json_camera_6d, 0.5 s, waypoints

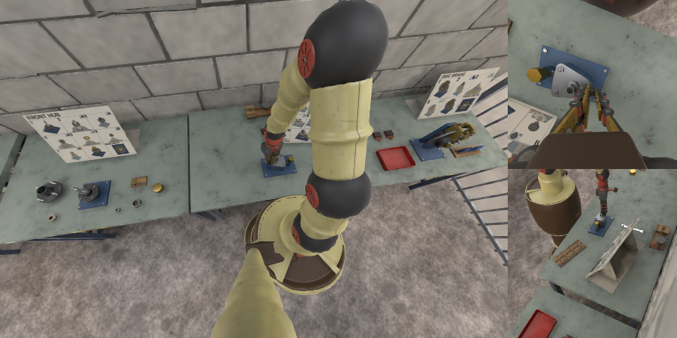R 83 -47 910, 0 38 93, -87 46 -19, 12. Base. Camera 929, 0 -38 -93
{"arm": {"position": [0.083, -0.047, 0.910], "rotation": [0.499, 0.801, -0.331, -0.866, 0.463, -0.186], "gripper": 0.012}, "base": [0.000, 0.000, 0.000]}

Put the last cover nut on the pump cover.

{"arm": {"position": [0.083, -0.048, 0.911], "rotation": [0.871, 0.453, -0.188, -0.491, 0.807, -0.329], "gripper": 0.027}, "base": [0.000, 0.000, 0.000]}
